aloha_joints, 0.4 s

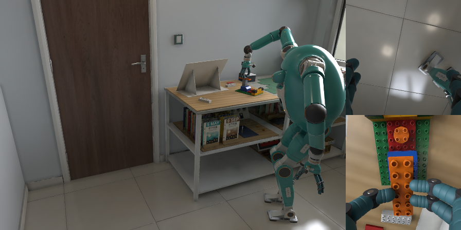R joints 69 119 -75 118 102 -62 -37, 320 -500 901, 1 -2 -100, 61 80 -1, 18, tips 0 -20 130, 12 16 131, -12 16 130. L joints 25 71 -111 107 -21 -38 -107, -8 395 521, 0 -1 -100, 67 -75 1, 126, tips 0 75 145, 12 -74 147, -12 -74 147. Torso joints 448. Base. Camera 538 1809 1480, 16 -91 -38, -99 -17 0
[0.438, 1.234, -1.943, 1.859, -0.371, -0.669, -1.864, 1.00, 0.000, 0.075, 0.145, 0.012, -0.074, 0.147, -0.012, -0.074, 0.147, 1.203, 2.083, -1.314, 2.066, 1.785, -1.082, -0.641, 0.15, 0.000, -0.020, 0.130, 0.012, 0.016, 0.131, -0.012, 0.016, 0.130, 0.448, 0.000, 0.000, 0.000]

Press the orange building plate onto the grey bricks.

[0.440, 1.234, -1.944, 1.862, -0.369, -0.671, -1.866, 1.00, 0.000, 0.075, 0.145, 0.012, -0.074, 0.147, -0.012, -0.074, 0.147, 1.186, 2.066, -1.324, 2.069, 1.755, -1.057, -0.620, 0.03, 0.000, -0.016, 0.128, 0.012, 0.014, 0.129, -0.012, 0.014, 0.129, 0.448, 0.000, 0.000, 0.000]
